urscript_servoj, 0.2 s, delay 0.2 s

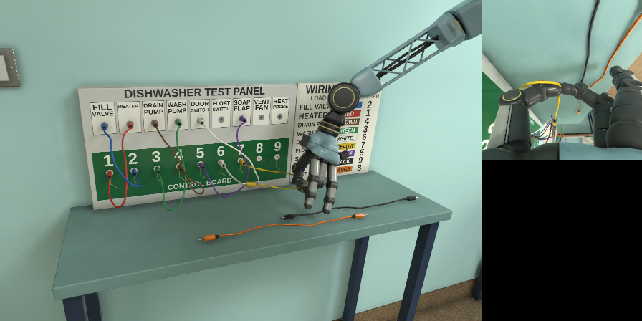R joints 61 80 54 109 -74 34 -124, 651 -82 51, 11 36 -93, -92 39 4, 0, tips 0 -11 157, 30 95 176, 0 6 159, -30 94 177. Torso joints 705. Camera 118 626 450, 70 -62 -34, -66 -75 3
servoj([1.0595, 1.3970, 0.9447, 1.9064, -1.2985, 0.5976, -2.1595])
rq_move(255)
set_thumb([0.000, -0.011, 0.157])
set_index([0.030, 0.095, 0.176])
set_middle([0.000, 0.006, 0.159])
set_ring([-0.030, 0.094, 0.177])
set_torso([0.705])

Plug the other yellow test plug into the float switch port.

servoj([1.0392, 1.4534, 0.9351, 1.8192, -1.2891, 0.6497, -2.2390])
set_thumb([0.000, 0.005, 0.148])
set_middle([0.000, -0.018, 0.142])
set_ring([-0.030, 0.095, 0.176])
